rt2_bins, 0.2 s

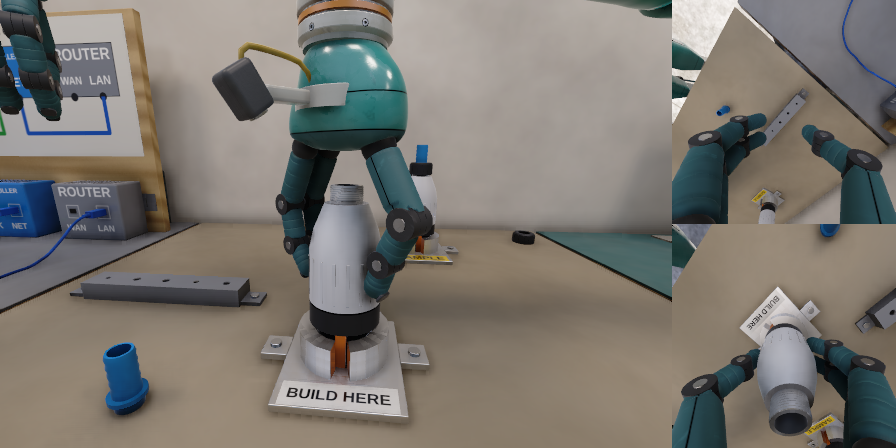R 406 23 930, 0 -1 -100, 66 75 0, 47, tips 0 -31 145, 12 32 146, -12 34 146. L 449 299 1060, -1 -1 -100, 81 59 -1, 39, tips 0 29 145, 12 -27 147, -12 -27 147. Base. Head 6 14. Camera 195 9 1016, 96 9 -25, 10 -100 0

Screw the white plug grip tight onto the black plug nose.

0 128 128 128 129 126 41 190 128 128 128 128 128 128 128 128 128 128 128 128 128 128 128 178 128 128 128 128 128 128 128 128 128 128 128 128 128 128
